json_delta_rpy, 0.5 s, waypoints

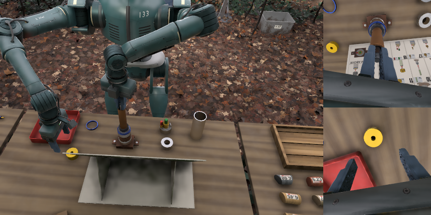R 532 -218 874, 0 1 -100, 100 -8 0, 76. L 451 6 1000, -1 0 -100, 33 95 0, 9. Base. Camera 1048 154 1633, -69 0 -73, -4 100 4

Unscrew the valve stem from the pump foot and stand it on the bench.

{"right": {"position": {"x": 0.1, "y": 0.0, "z": -0.1}}, "left": {"position": {"x": 0.1, "y": -1.0, "z": 1.1}, "rotation": {"roll": 0.5, "pitch": -0.4, "yaw": 61.7}, "grip": 0.00}, "base": {"forward": -0.1, "left": 0.0, "turn_left": 0.0}}
